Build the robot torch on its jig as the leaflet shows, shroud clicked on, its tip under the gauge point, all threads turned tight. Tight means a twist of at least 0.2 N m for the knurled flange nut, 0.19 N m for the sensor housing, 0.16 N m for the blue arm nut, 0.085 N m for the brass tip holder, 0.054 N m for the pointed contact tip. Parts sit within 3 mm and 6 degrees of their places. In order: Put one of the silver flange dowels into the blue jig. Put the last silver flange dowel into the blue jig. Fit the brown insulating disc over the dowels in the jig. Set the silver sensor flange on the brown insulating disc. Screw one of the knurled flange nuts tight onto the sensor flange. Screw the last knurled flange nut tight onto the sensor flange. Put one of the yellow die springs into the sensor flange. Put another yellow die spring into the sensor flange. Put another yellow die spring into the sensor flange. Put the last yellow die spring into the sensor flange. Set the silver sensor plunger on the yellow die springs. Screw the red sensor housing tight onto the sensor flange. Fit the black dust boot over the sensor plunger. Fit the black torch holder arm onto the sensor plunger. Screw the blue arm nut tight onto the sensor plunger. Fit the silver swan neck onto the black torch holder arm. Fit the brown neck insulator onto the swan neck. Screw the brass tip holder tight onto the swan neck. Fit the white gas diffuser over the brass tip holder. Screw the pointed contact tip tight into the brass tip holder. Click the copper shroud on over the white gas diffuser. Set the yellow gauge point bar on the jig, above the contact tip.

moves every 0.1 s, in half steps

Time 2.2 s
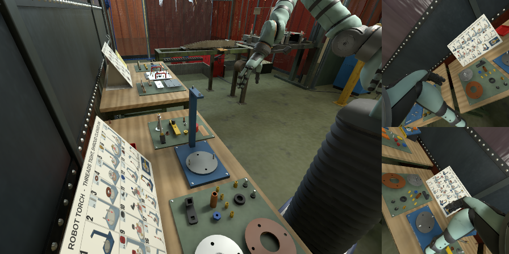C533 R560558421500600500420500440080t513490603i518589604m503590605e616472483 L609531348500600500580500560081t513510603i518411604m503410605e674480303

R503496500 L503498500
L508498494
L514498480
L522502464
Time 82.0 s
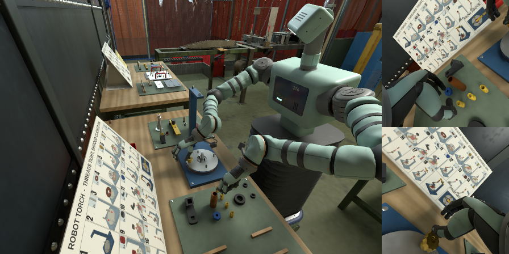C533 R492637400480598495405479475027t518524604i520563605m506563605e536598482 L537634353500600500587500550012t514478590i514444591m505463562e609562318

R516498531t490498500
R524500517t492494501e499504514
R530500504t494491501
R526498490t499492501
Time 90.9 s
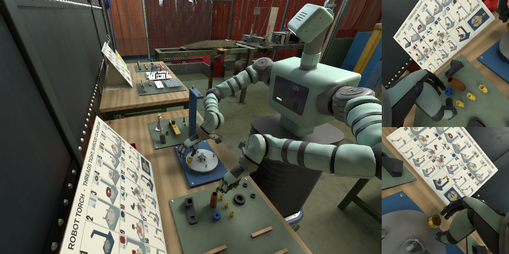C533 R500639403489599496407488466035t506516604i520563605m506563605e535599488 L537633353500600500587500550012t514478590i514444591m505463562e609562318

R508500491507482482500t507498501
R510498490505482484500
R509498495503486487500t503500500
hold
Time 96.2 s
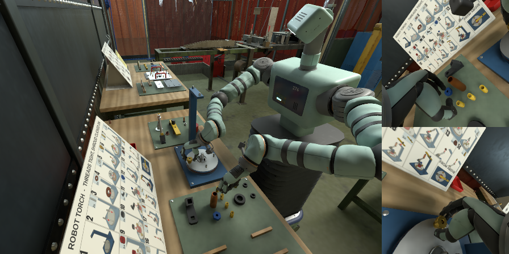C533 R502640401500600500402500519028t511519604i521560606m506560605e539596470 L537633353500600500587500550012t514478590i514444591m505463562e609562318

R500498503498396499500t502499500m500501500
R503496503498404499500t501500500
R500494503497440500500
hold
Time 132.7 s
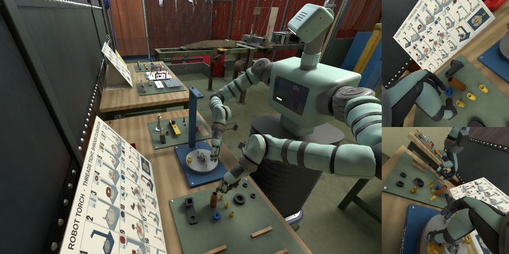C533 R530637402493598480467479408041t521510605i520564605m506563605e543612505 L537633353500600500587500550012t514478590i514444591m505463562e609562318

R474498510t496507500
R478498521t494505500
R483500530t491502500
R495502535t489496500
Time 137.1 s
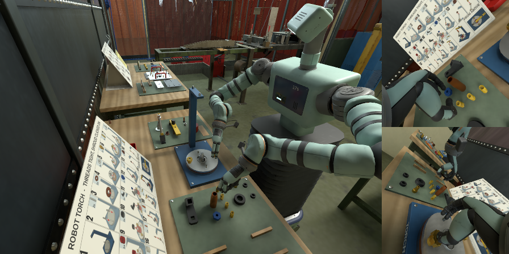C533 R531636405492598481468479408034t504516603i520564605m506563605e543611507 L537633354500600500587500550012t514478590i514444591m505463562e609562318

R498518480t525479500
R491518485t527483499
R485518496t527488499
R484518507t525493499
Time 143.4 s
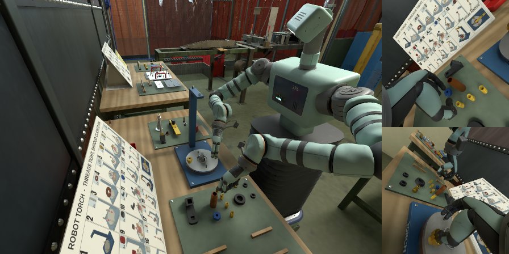C533 R531636405492598480467479408033t504518601i520564605m506563605e543611507 L536633354500600500587500550012t514478590i514444591m505463562e609562318

R492510481
R483512489t513492502
R479512501t512497502
R479514513t510501502
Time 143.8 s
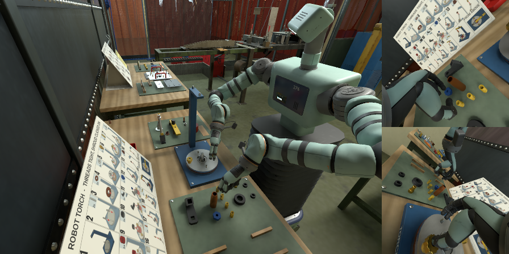C533 R529636402493598481468480408044t510507604i520564605m506563605e541609505 L537633354500600500587500550012t514478590i514444591m505463562e609562318

R485514521t505504501
R494514526t501504501
R506514528t497502501
R515512523
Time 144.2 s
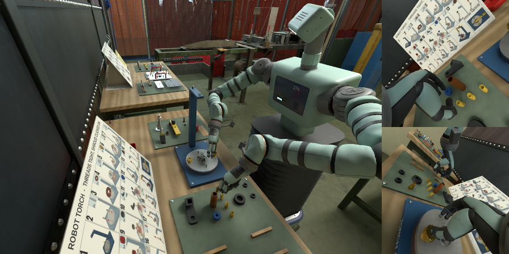C533 R527636406493598481467480408031t520520604i520564605m506563605e541608510 L537633353500600500587500550012t514478590i514444591m505463562e609562318

R523512516t494493501
R526510506t494488501
R526508493t496483502
R521508484t499480502
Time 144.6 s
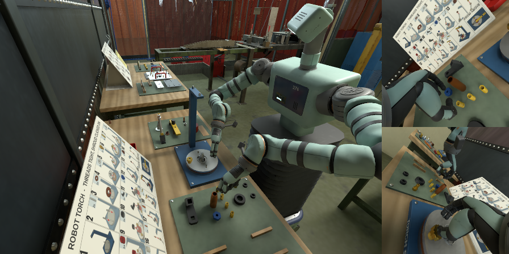C533 R531636407493598480467479408025t508526603i520564605m506563605e543610510 L537633353500600500587500550012t514478590i514444591m505463562e609562318

R513508477t504479502
R501510477t509480502
R490512481t512484502
R482514490t515488502
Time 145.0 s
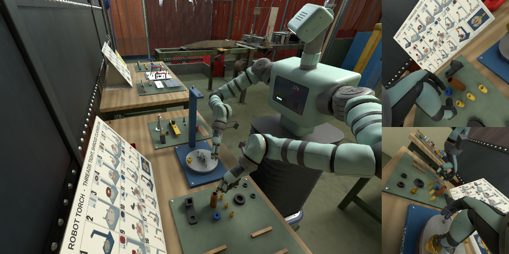C533 R531636403492598481467479408039t503512603i520564605m506563605e542610505 L537633354500600500587500550012t514478590i514444591m505463562e609562318

R477514502t514493501
R479516513t512498501
R485516521t507500501
R496516527t503501501
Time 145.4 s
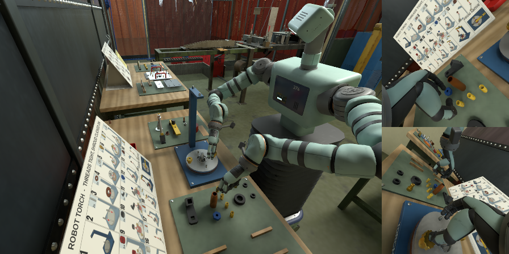C533 R526636404493598481467480408040t519510605i520564605m506563605e541608507 L537633353500600500587500550012t514478590i514444591m505463562e609562318

R506516531t499499501
R517516524t498495501
R523514516t496490501
R526512506t495485501
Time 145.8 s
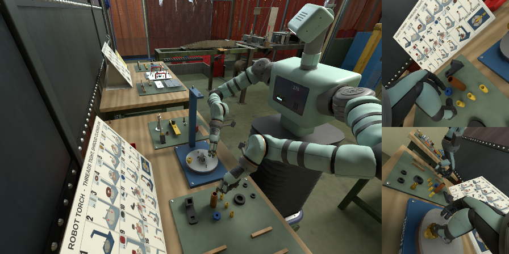C533 R529636408493598480467479408025t516526603i520564605m506563605e542609511 L537634353500600500587500550012t514478590i514444591m505463562e609562318

R528510494t497480501
R523510485t500477502
R515510479t505476502
R502512478t510477502
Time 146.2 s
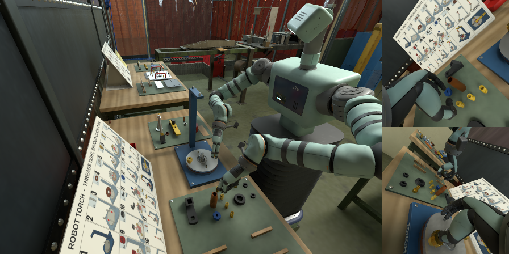C533 R532636404492598480467479408032t503518603i520564605m506563605e543611507 L537633354500600500587500550012t514478590i514444591m505463562e609562318

R491514482t514481501
R482514490t517485501
R477516502t517490501
R479518513t514496501
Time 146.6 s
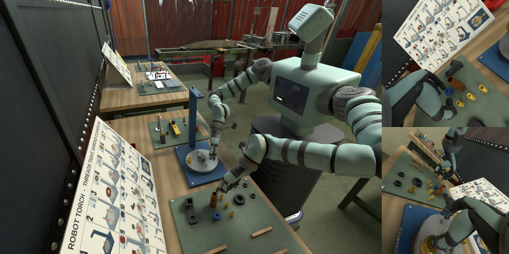C533 R528636402493598481467480408045t513505604i520564605m506563605e541609505 L537633353500600500587500550012t514478590i514444591m505463562e609562318

R487518523t509499501
R497518529t504500501
R507518529t501497501
R517516524t497493501
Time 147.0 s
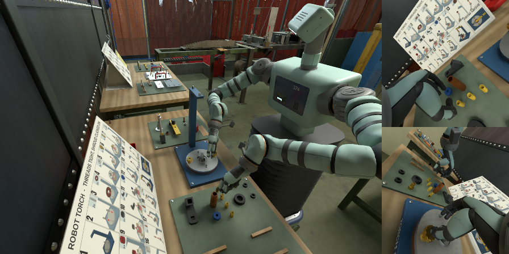C533 R527636406493598481467480408032t521519604i520564605m506563605e541608509 L537633353500600500587500550012t514478590i514444591m505463562e609562318

R524516517
R529514506t496484501
R528512494t498479501
R523512485t502476501
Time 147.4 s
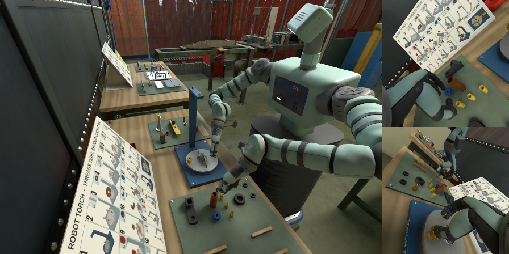C533 R531636407493598480467479408025t509526603i520564605m506563605e543610510 L536633353500600500587500550012t514478590i514444591m505463562e609562318

R515512479t506475502
R502512478t511476502
R491514482t515480502
R484516492t518484501
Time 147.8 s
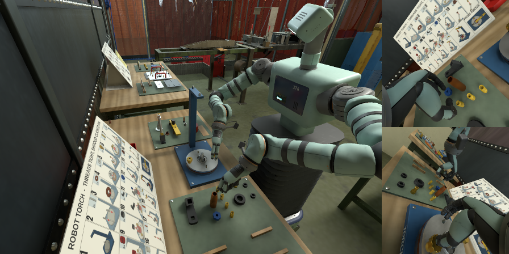C533 R530636402492598481468479408042t505509604i520564605m506563605e542610505 L537633354500600500587500550012t514478590i514444591m505463562e609562318

R477518502t518490501
R479518513t516494500
R487520523t511497500
R497520529t506498500
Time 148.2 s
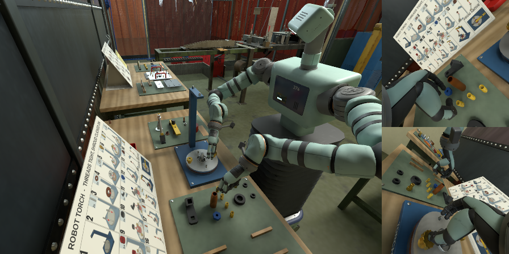C533 R526636404493598481467480408041t521510604i520564605m506563605e541608507 L537633353500600500587500550012t514478590i514444591m505463562e609562318

R506518531499500502500t501496501
R508518528506492499500t498492501
R507518526513486497500t496488501
R510518519515482497500t495482502
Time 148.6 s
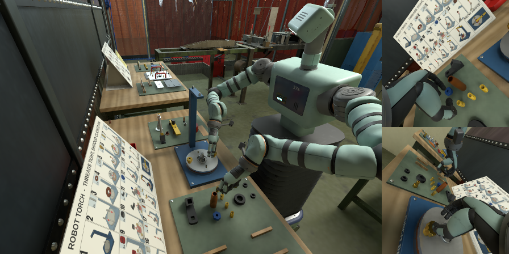C533 R527637408495599485471484406026t522525603i520564605m506563605e539605510 L537633353500600500587500550012t514478590i514444591m505463562e609562318

R514516514515482497500t493477502
R510514513510488498500t494472502
R505514512504496498500t493468502
Rt493464502
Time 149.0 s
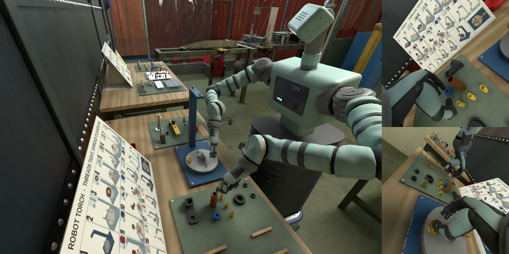C533 R529637408498600493480493402020t517531601i520564605m506563605e537602508 L537634353500600500587500550012t514478590i514444591m505463562e609562318

Rt493462502
Rt493460501
Rt493458500
R503514518503496500500
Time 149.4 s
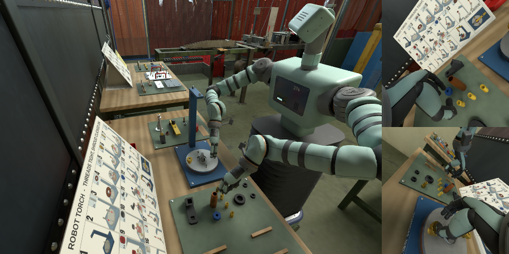C533 R529637408498600493480493402022t515528602i520564605m506563605e537602508 L537634353500600500587500550012t514478590i514444591m505463562e609562318

R510516519511488499500
R513518521515486497500t494460499
R509518520t497461499
Rt500461500
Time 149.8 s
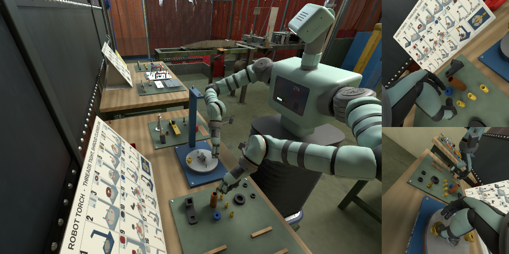C533 R531637408500600499487499401020t510531601i520564605m506563605e535599506 L537634353500600500587500550012t514478590i514444591m505463562e609562318

Rt502462501
Rt503463502
Rt505464502
Rt507466503
